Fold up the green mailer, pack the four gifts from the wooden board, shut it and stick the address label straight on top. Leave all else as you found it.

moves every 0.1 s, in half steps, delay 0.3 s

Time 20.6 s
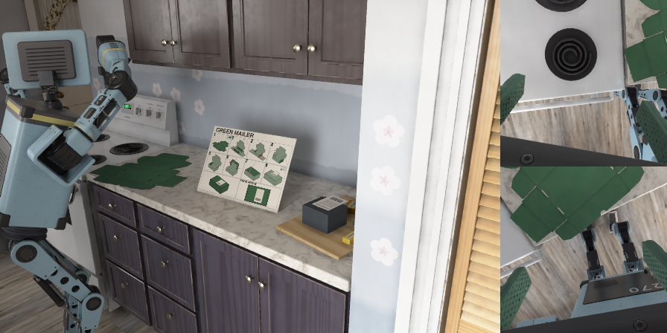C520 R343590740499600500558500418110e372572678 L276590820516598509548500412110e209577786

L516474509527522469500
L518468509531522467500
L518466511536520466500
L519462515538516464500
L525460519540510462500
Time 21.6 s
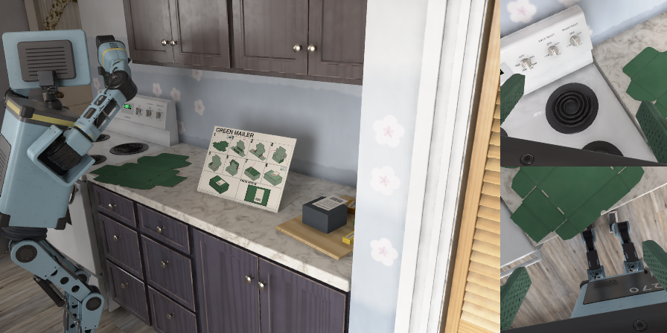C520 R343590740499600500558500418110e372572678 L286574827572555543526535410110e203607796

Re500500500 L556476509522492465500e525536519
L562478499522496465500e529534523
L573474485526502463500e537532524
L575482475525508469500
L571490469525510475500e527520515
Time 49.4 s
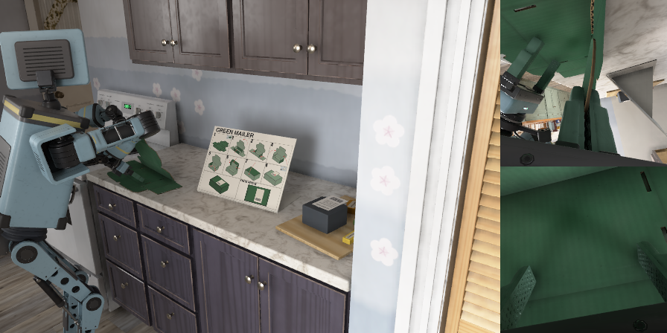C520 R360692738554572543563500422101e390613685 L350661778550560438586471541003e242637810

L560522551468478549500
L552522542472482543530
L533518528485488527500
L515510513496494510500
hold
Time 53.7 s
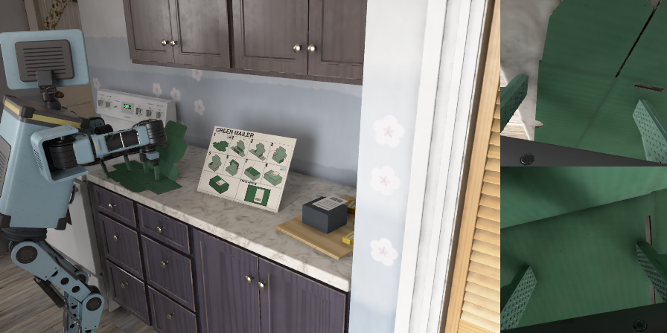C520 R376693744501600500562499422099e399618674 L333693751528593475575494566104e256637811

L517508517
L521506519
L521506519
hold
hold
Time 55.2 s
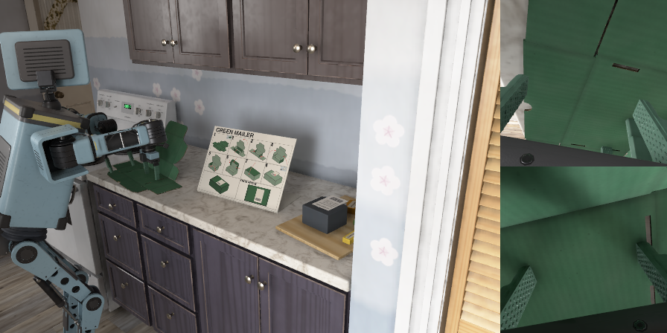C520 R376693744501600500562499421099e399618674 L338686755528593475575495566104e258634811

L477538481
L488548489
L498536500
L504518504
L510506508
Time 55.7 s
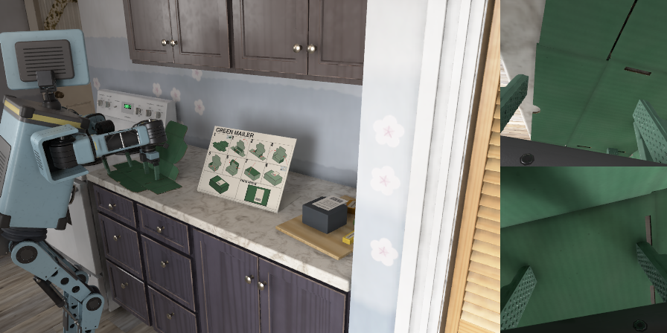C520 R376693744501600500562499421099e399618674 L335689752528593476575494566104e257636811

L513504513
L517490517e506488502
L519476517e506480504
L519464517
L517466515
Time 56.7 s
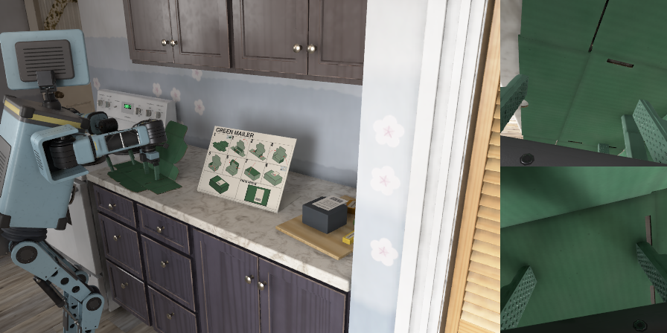C520 R376693744501600500562499421099e399618674 L339685756528593475575494566104e258633811

L521492517502498498474
L529500525
L537506532
L537516532
L533524529
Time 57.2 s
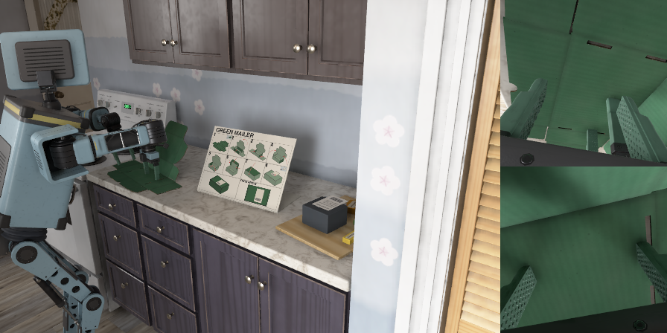C520 R376693744501600500562499421099e399618674 L343679759530592477574492566063e260631811

L529530525
L525532521
L515522515
Le502496500
L504502504
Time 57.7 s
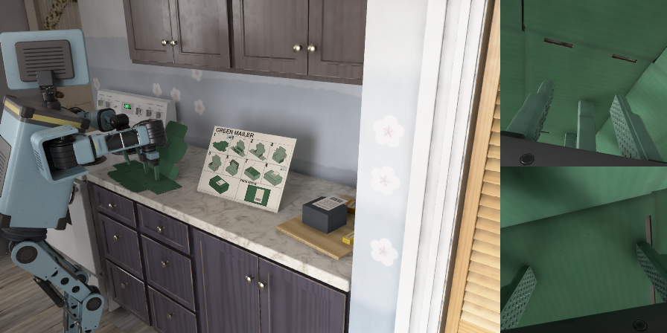C520 R376693744501600500562499421099e399618674 L352684766530593477575492566056e264633810

hold
hold
hold
hold
L502504500
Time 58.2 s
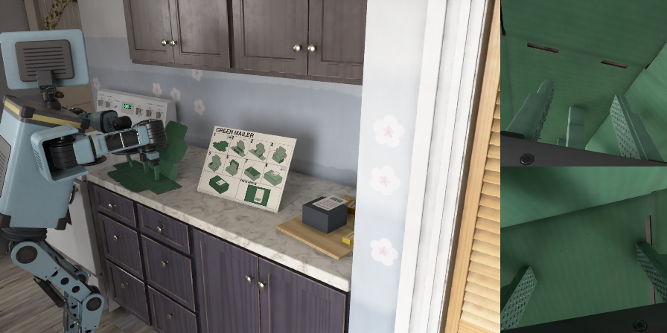C520 R376693744501600500562499421099e399618674 L353686768530592477574492566056e265634810

hold
L502502502
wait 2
L508478508
L508454510498498498519
L484446489
L454454464500500500538
L436478447500502502500
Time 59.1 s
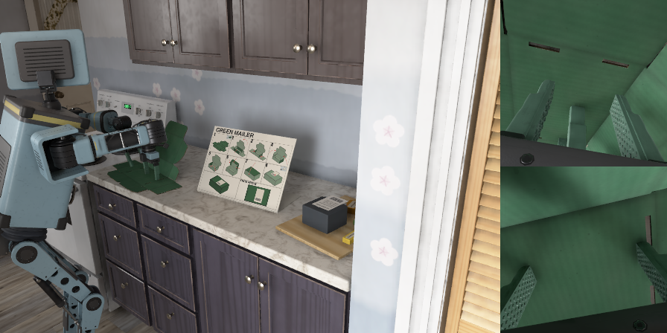C520 R376693744501600500562499421099e399618674 L354684768530592477574492566056e266633810

L434504445498502504500e470494505
L440536451
L452556460498502504500
L473542477
L492516494498500502500
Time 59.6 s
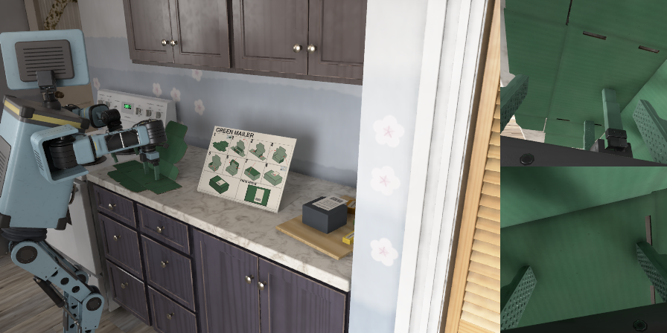C520 R376693744501600500562499422099e399619674 L342675758531592476574492567104e259629811

hold
hold
L500520502
L496536500500502500500
L494542498
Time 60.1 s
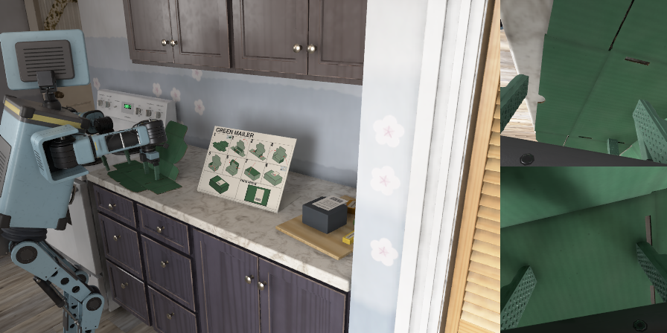C520 R376693744501600500562499422099e399619674 L334683752529592475575494566104e256632811

L496540498
L498526500
hold
hold
hold
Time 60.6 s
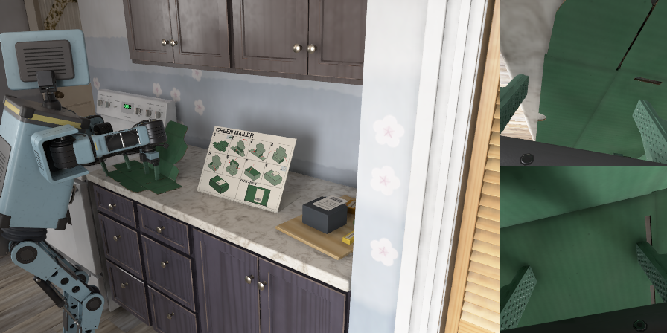C520 R376693744501600500562499422099e399619674 L333691751529592475575494565104e255636811

hold
L504504504
L506506506
L506508504
L504508504
L506510506
L510510508
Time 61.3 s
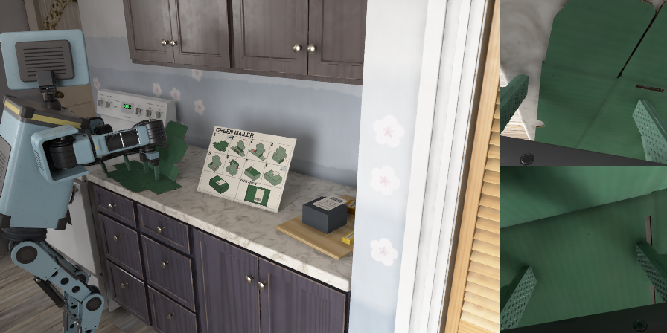C520 R376693744501600500562499422099e399619674 L333692751529592475575494566104e255637811

L513510513
L517508517
L519506519
L517506517
L515506513
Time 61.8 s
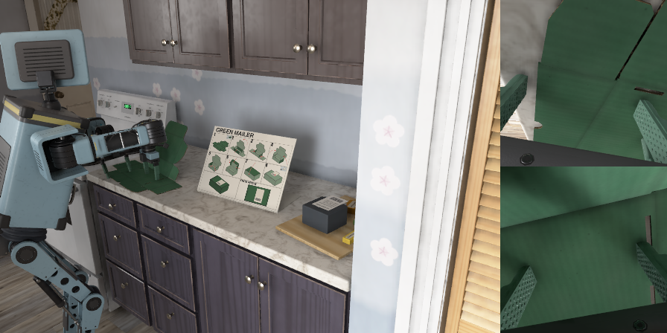C520 R376693744501600500562499422099e399619674 L334693752527592473576496565105e256638811

hold
hold
L508496508502500498500
L514488511502500496500
L517478515504498494500
L517472517
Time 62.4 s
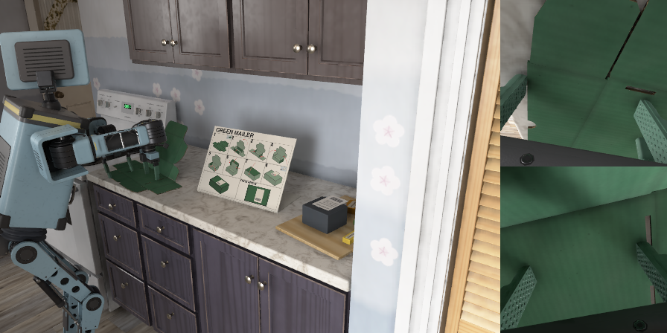C520 R376693744501600500562499422099e399619674 L335693753527593473576497565106e256638811

L512476511
L512480509
L514482511
L508488508
L490502492
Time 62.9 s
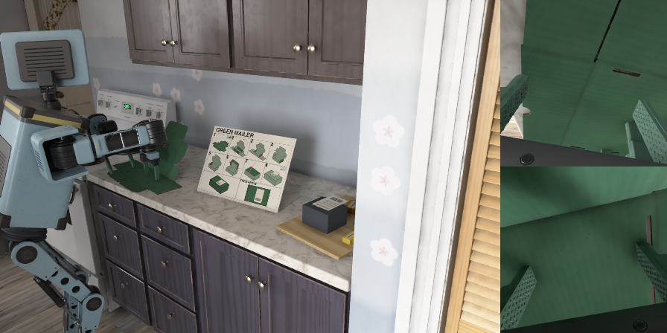C520 R376693744501600500562499421099e399619674 L338688755529592475575495566104e257635811

L473518479
L475538481
L488548491
L498536498
L504518504
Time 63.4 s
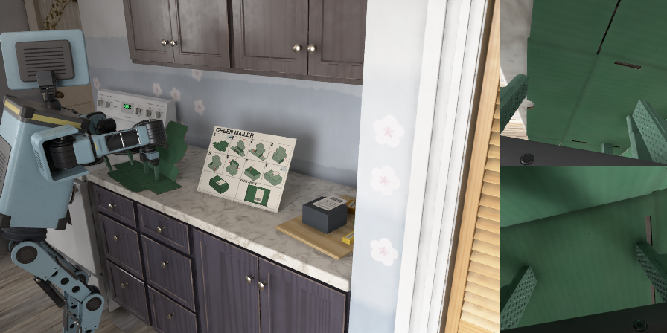C520 R376693744501600500562499421099e399619674 L336686754529592475575494566104e256635811

L510506508
L513504513
L519490517e508488502
L519476517e508480502
L521466519
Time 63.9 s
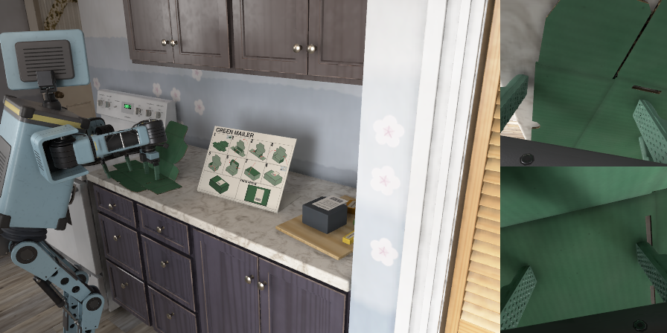C520 R376693744501600500562499421099e399619674 L334693752528592474576495565105e255638810

L519466515
L517470513
L515472513500500498492
L513476515
L515478515502500498473
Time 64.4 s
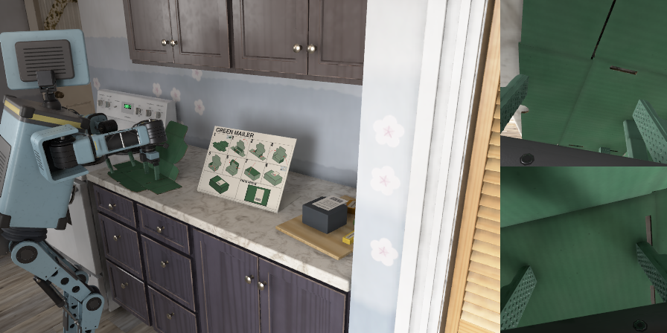C520 R376693744501600500562499421099e399618674 L338687756529592475575494566104e257634811

L517484515502498498500
L521490517502498498474
L529498525
L537506530
L537516530
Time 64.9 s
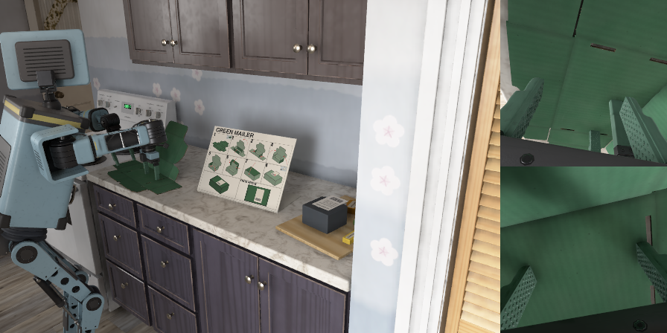C520 R376693744501600500562499421099e399618674 L342680759530592476575492566076e259632811

L535524530
L529530525
L525532521
L515522515
hold
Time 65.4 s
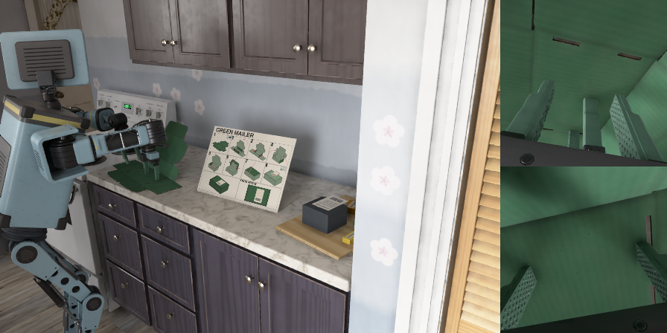C520 R376693744501600500562499421099e399618674 L350682765531592477575492566056e263633810

hold
hold
L508480506e504482502
L508456506500500500519
L483448487
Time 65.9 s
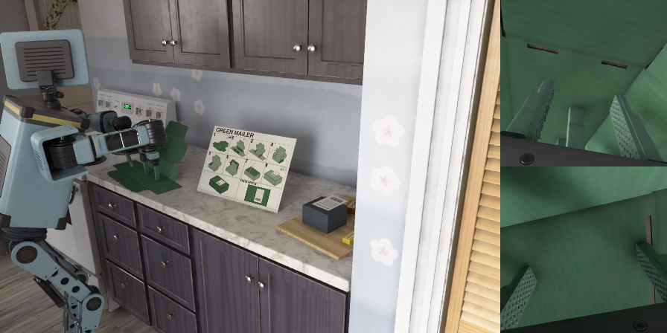C520 R376693744501600500562499421099e399618674 L353686768531592477575491566056e265635810

L452456462498500502540
L436476449498500502534
L434502447498502502500
L440538451498502504500
L452558460498502504500
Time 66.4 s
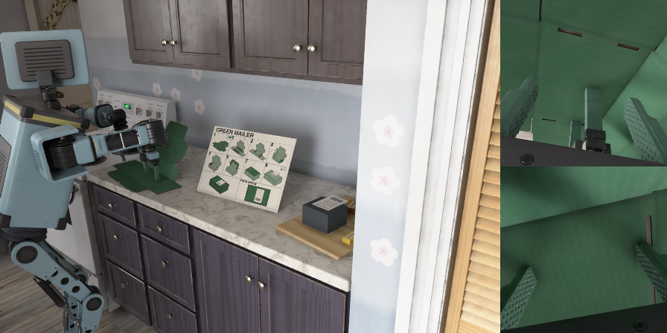C520 R376693744501600500562499421099e399618674 L347675763531592477575492566091e263630811

L473542477
L492516494498500502500
hold
hold
hold
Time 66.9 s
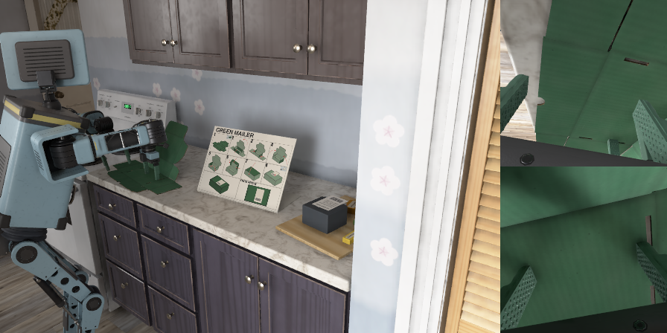C520 R376693744501600500562499421099e399618674 L334683752529592475575494565104e256634811

hold
L500518502e498500500
L498534500
L496540498500502502500
L496538498
L498524500
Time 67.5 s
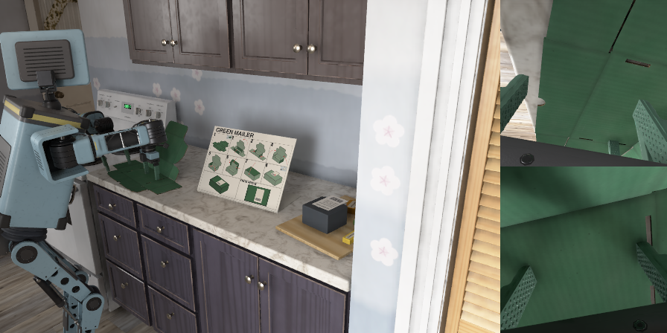C520 R376693744501600500562499421099e399618674 L334685752529592475575494565104e256634811

hold
L502502502
hold
hold
L504504504
L506508506
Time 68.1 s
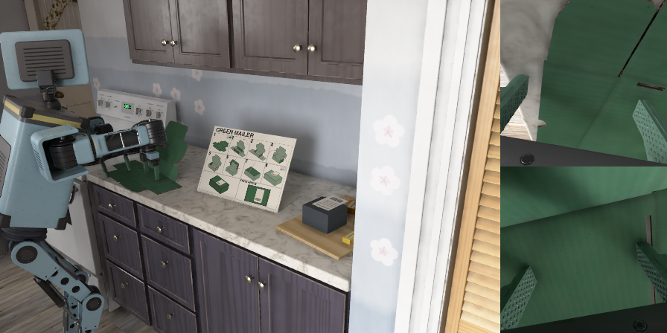C520 R376693744501600500562499421099e399618674 L333692751528593475576495565104e255637811

L506510504
L504508504
L508508506
L512508511
L515508513
L517508517
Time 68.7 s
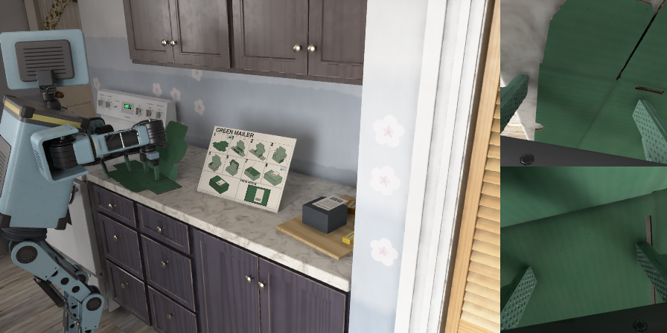C520 R376693744501600500562499421099e399618674 L333693752528593475576495565104e255638811

L519506517
L519506517
L515506513
hold
hold
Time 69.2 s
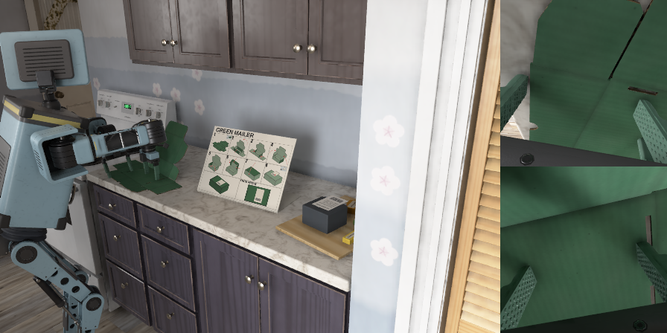C520 R376693744501600500562499421099e399618674 L335693753526593473576497564105e256638810

L508496506502500498500
L512486509502498496500
L513478513504498494500
L517472515
L519472515
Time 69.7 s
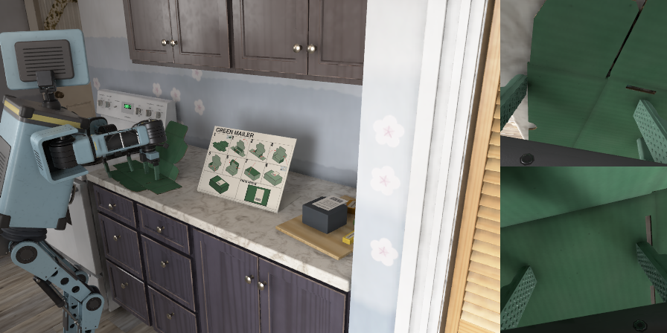C520 R376693744501600500562499421099e399619674 L335693753525593473577498564105e257638810

L521474517
R500534494 L517480513500498498500
L510486508
L490502494
L475522481
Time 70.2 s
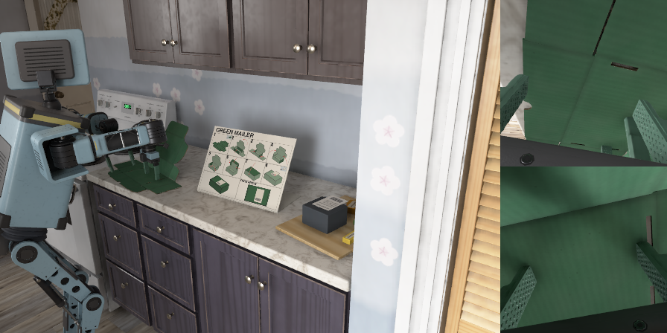C520 R376693744501600500562499421099e399618674 L338686756527593474576495564104e258635811

L477540481
L488548491
L498536500
L506518504
L510506508
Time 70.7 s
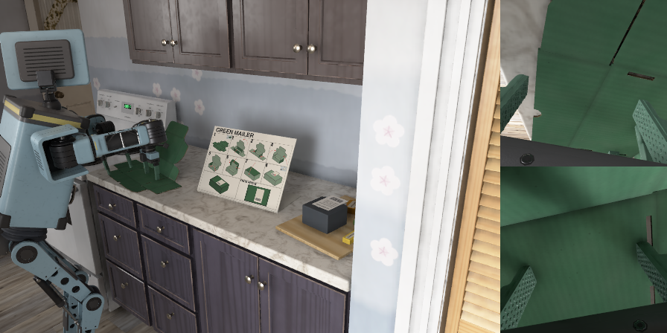C520 R376693744501600500562499421099e399618674 L334690753528593475576495565104e256636811

L515504513
L517490515e508488502
L516476511
L519464515
L517464515
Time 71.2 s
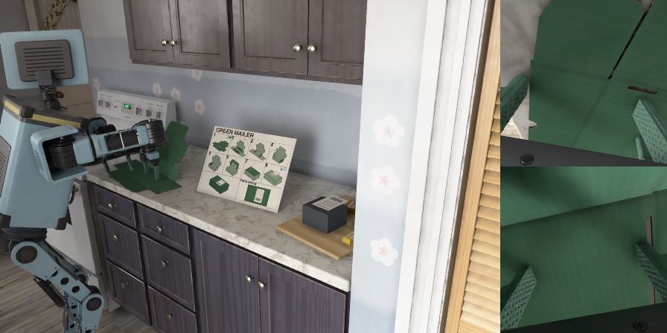C520 R376693744501600500562499421099e399618674 L335693754527593474576496565105e256638810

L517468515
L517474515500500498492
L517476515
L515478515502500498480
L517484515502498498500
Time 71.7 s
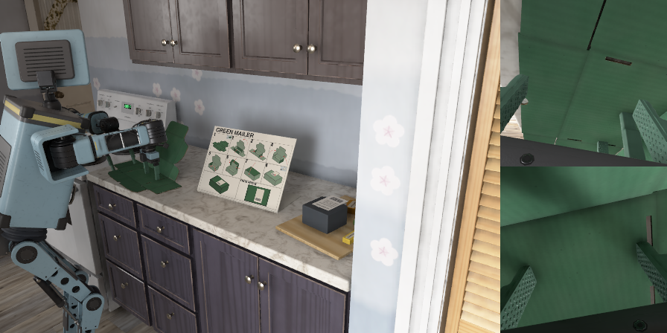C520 R376693744501600500562499421099e399619674 L340684757528593475576495565103e258634811

L521492517502498498474
L529500523
L537506528
L537514530
L533522529
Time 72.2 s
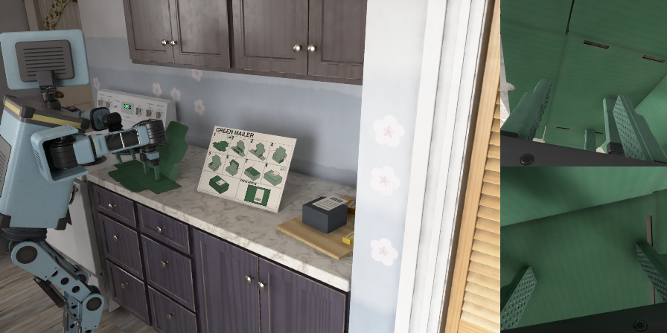C520 R376693744501600500562499421099e399619674 L344679761530592476575492565056e260632811

L529530525e514506497
L525534521
L517522513
hold
hold
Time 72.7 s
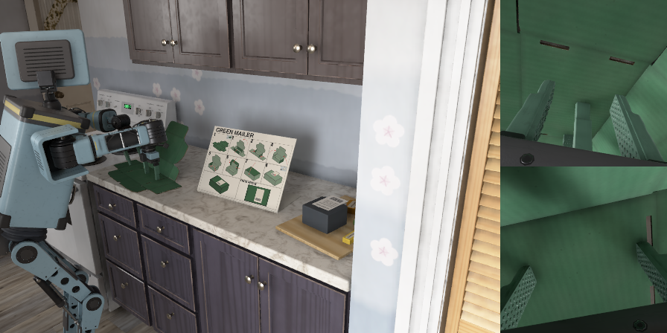C520 R376693744501600500562499421099e399618674 L353684768530592476575492565056e265634810

hold
hold
L506478506
L506452506500498500519
L481444485
L452456462498500502540
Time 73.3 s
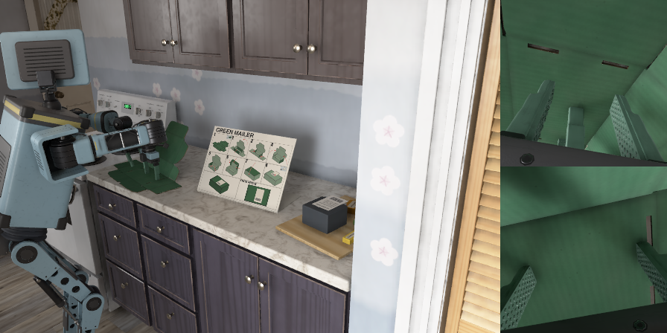C520 R376693744501600500562499421099e399618674 L354686768530592476576492565056e266634810

L436478449498502502530
L432504447498502502500
L440536451e470510501
L452558460498502504500e478518499
L473542477
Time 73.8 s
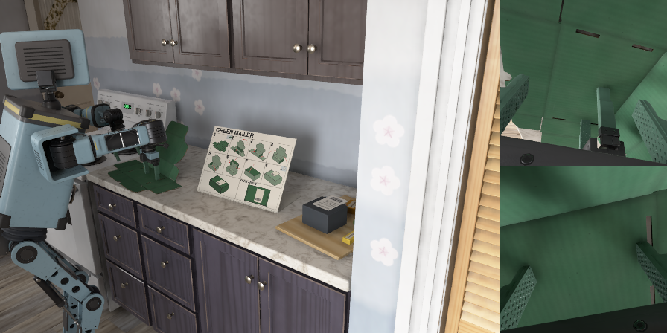C520 R376693744501600500562499421099e399618674 L343675760530592476575492565104e261630811

L492516494498500502500
hold
hold
L500518502
L496536500500502500500
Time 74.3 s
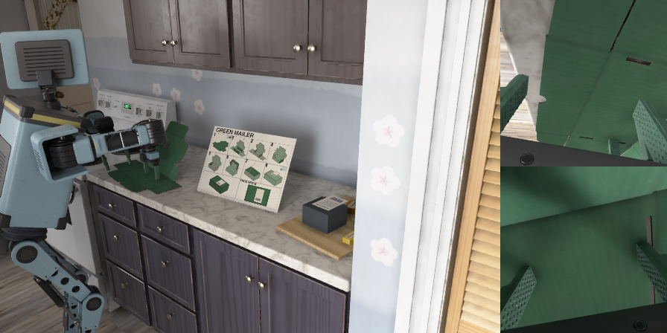C520 R376693744501600500562499421100e399618674 L334683753529592475576494565104e256633811

L494544498
L496538498500502500500
L498524500
hold
hold
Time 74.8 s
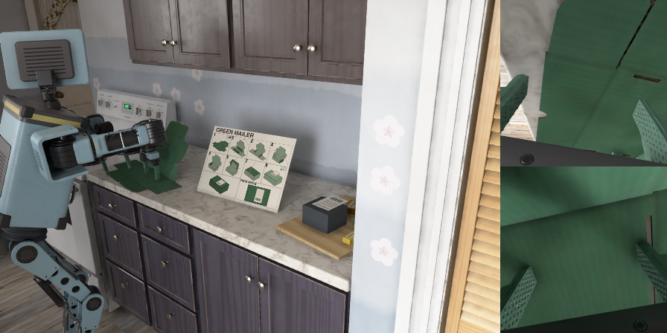C520 R376693744501600500562499421100e399618674 L333690752528592474576494564104e255636811

hold
L504504504
L506506506
L506508504
L504508502
L506508504
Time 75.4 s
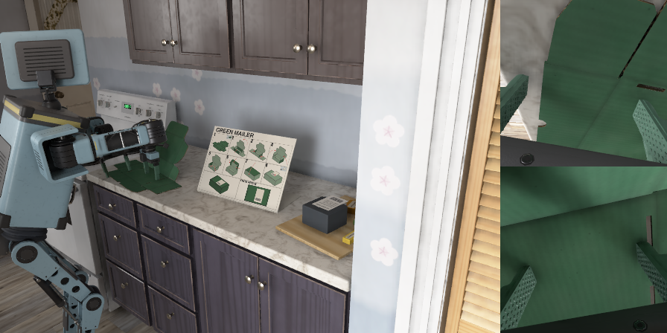C520 R376693744501600500562499421100e399618674 L333692752528592474577494564104e254637811

L510508508
L513508513
L517508517
L519506517
L519506517
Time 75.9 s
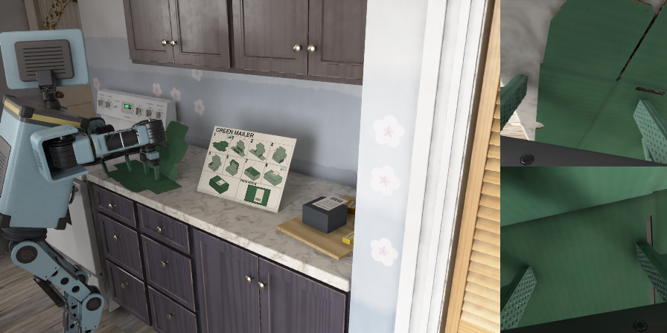C520 R376693744501600500562499421100e399618674 L334693752527592473577496564105e255638810

L517506515
L514506511
hold
hold
L510496508502500498500
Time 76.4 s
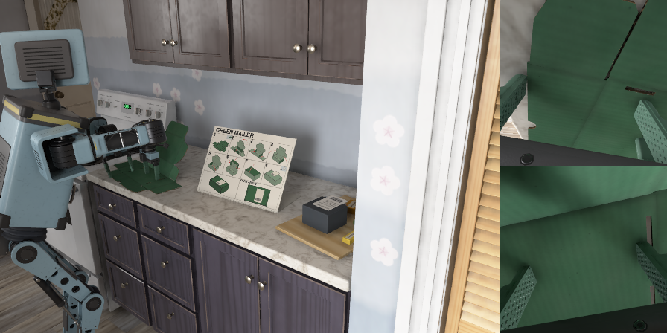C520 R376693744501600500562499421100e399618674 L335693754526593473577497563106e256638810

L515488513502498496500
L519478515504498494500
L521472517
L521472517
L523476517
L516484511
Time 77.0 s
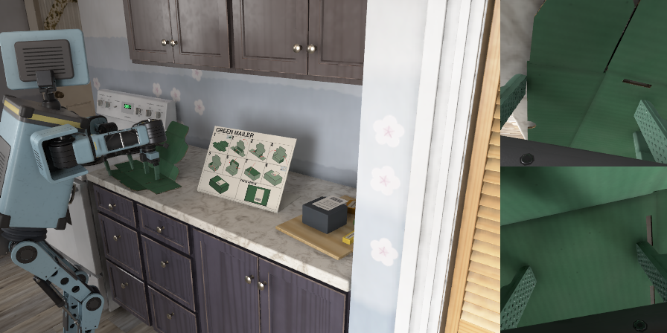C520 R376693744501600500561499421100e399618674 L336690755526593473578497563107e256637810

L508488506
L488500491
L471516479
L475536481
L488546489
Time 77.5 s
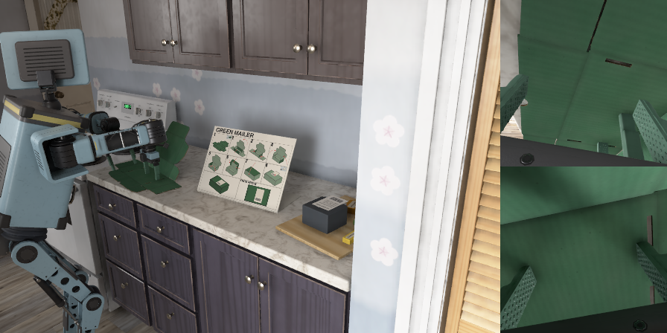C520 R376693744501600500561499421100e399618674 L339685757528593474577495564104e258635811

L498536498
L504518504
L510506508
L513504513
L519490517
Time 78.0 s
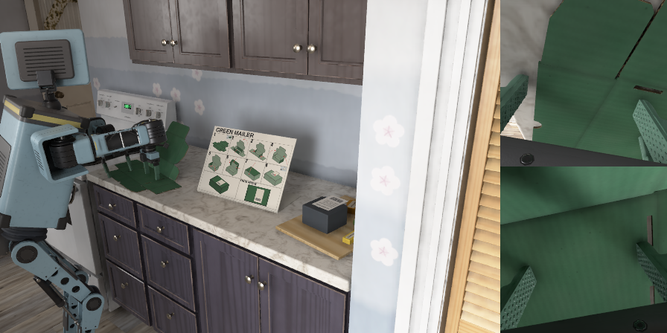C520 R376693744501600500561499421100e399618674 L334693753528592474577495564104e255639810

L521476517e510484502
L521468517e508478504
L517468515
L515468513
L514470511500500498492
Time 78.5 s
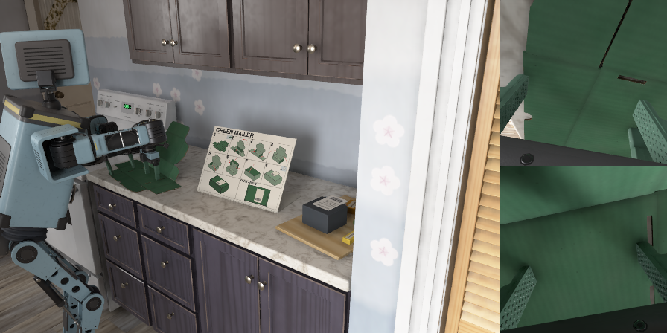C520 R376693744501600500561499421100e399618674 L338690756528593474577495564104e256637810

L514474511
L513478513502498498480
L517484515
L521490517502498498474
L529498523
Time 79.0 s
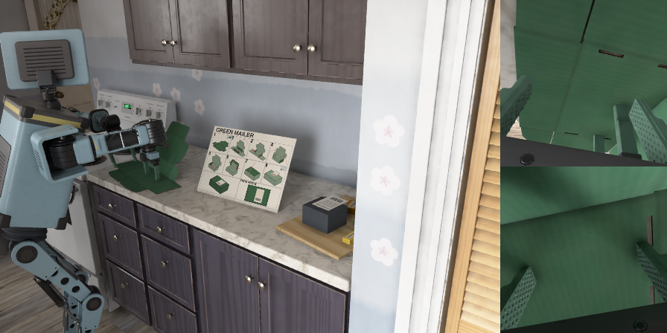C520 R376693744501600500561499421100e399618674 L341681759529592475577494564089e258633811

L537506528
L537516528
L535524528
L531530525
L525532521
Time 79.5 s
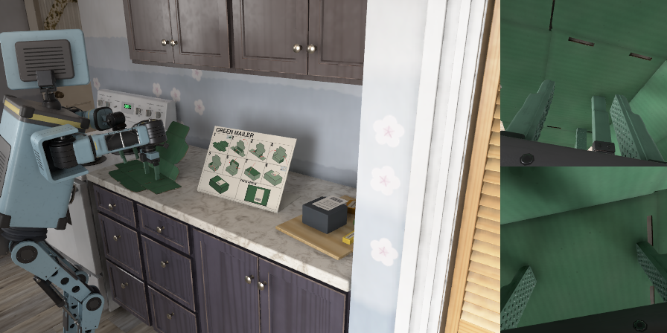C520 R376693744501600500561499421100e399618674 L348680764530592476576492565056e262632811

L515522513
hold
hold
hold
hold
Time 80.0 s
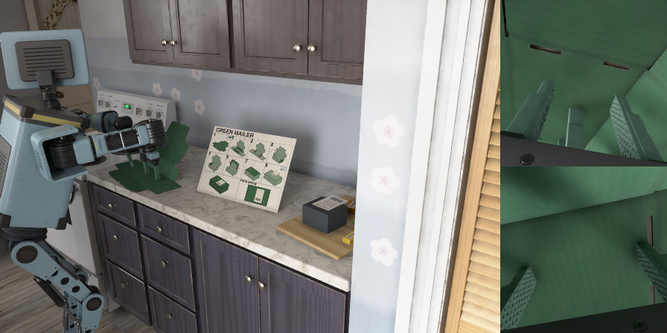C520 R376693744501600500561499421100e399618674 L354686769530592476576492564056e266636810

L506478506e502482502
L506456504498500500519
L481448485
L452456462500500502540
L436478451500502502530
L432504447498502502500
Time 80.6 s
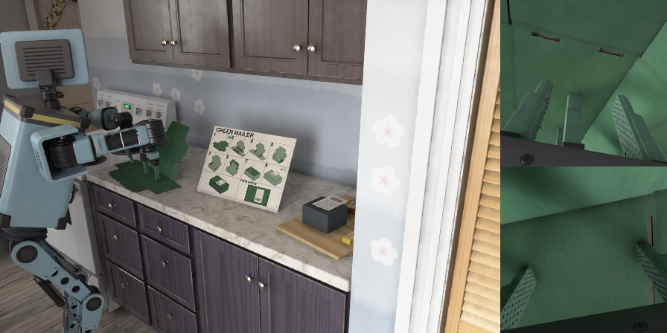C520 R376693744501600500561499421100e399618674 L354680769531592476576492565067e266632810

L438538451498502504500
L452556462498502504500
L473542479e486512499
L492516494
hold
